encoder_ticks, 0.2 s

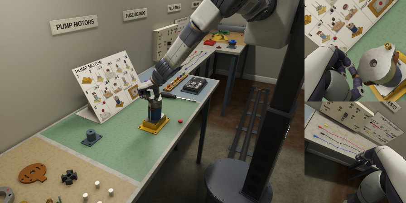R joints -46 65 92 129 93 -98 14, 305 -469 496, 0 0 -100, 100 0 0, 96, tips 15 -12 123, 21 106 124, 4 106 125, -13 107 122, -28 104 102. L joints 42 104 -95 105 2 -2 88, 321 562 146, 0 0 -100, -100 -3 0, 0, tips 21 -35 106, 19 -53 108, 7 -45 63, -10 -43 56, -22 -42 51. Torso joints 900. Camera -265 1165 608, 60 -64 -48, -73 -69 0
1526,2792,3095,3511,3106,928,2209,96,15,-12,123,21,106,124,4,106,125,-13,107,122,-28,104,102,2528,3236,962,3246,2073,2025,3046,0,21,-35,106,19,-53,108,7,-45,63,-10,-43,56,-22,-42,51,900

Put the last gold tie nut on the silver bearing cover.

1526,2791,3096,3512,3107,927,2209,96,15,-12,123,21,106,124,4,106,125,-13,107,122,-28,104,102,2466,3215,1027,3156,1980,2237,2962,0,22,-50,98,22,-39,98,7,-44,63,-10,-43,56,-22,-42,51,900
